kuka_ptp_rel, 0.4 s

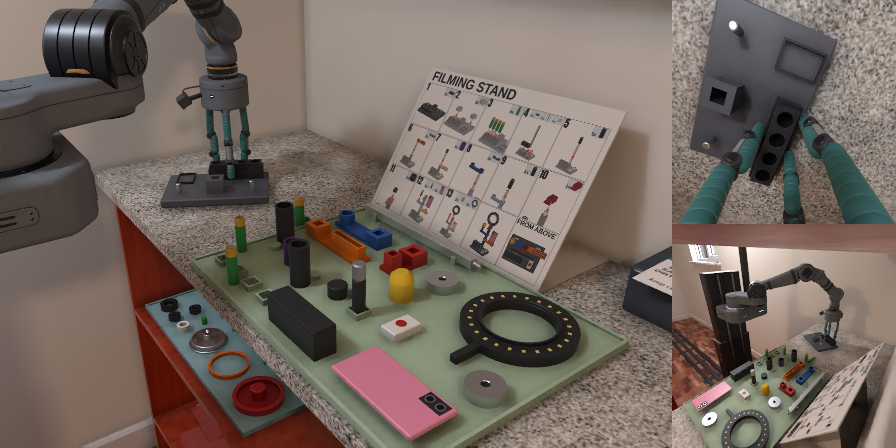R joints -16 -29 63 68 -15 56 -3, 541 379 921, 0 0 -100, -56 83 0, 54. Torso joints 871. Camera -1 -810 1386, 52 74 -43, 82 -57 -1

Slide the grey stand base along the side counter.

PTP_REL {A1 1.17, A2 -4.54, A3 -0.76, A4 1.80, A5 0.23, A6 -1.38, A7 -15.33}
GRIP(43.0)
